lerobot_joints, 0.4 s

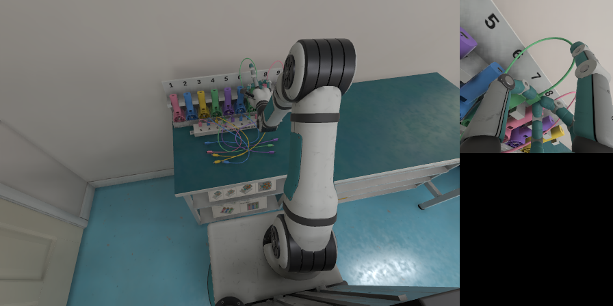R joints 8 35 120 -4 -64 90, 746 -79 202, 100 -8 -1, -8 -100 3, 11, tips 0 -13 132, 89 -29 145, 7 11 132, -6 12 132, -90 -29 145. Torso joints 622. Base. Head -10 56. Camera 13 174 756, 55 -10 -83, -17 -99 0
{"j1.pos": 7.8, "j2.pos": 34.7, "j3.pos": 120.4, "j4.pos": -3.7, "j5.pos": -64.4, "j6.pos": 89.9, "grip.pos": 7, "thumb_x.pos": 0.0, "thumb_y.pos": -13.5, "thumb_z.pos": 132.1, "index_x.pos": 88.7, "index_y.pos": -29.3, "index_z.pos": 145.0, "middle_x.pos": 7.5, "middle_y.pos": 10.8, "middle_z.pos": 132.3, "ring_x.pos": -6.4, "ring_y.pos": 11.5, "ring_z.pos": 132.2, "little_x.pos": -89.6, "little_y.pos": -28.8, "little_z.pos": 145.3, "t1.pos": 621.8, "forward.pos": 0.0, "left.pos": 0.0, "turn_left.pos": 0.0, "pan.pos": -9.9, "tilt.pos": 55.8}

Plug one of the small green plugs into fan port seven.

{"j1.pos": 7.0, "j2.pos": 38.0, "j3.pos": 114.6, "j4.pos": -2.2, "j5.pos": -61.8, "j6.pos": 89.3, "grip.pos": 0, "thumb_x.pos": 0.0, "thumb_y.pos": -1.7, "thumb_z.pos": 123.1, "index_x.pos": 88.7, "index_y.pos": -29.3, "index_z.pos": 145.0, "middle_x.pos": 1.5, "middle_y.pos": 1.6, "middle_z.pos": 124.2, "ring_x.pos": -1.2, "ring_y.pos": 2.2, "ring_z.pos": 124.2, "little_x.pos": -89.5, "little_y.pos": -28.7, "little_z.pos": 145.3, "t1.pos": 621.8, "forward.pos": 0.1, "left.pos": 0.1, "turn_left.pos": 0.0, "pan.pos": -9.9, "tilt.pos": 55.7}
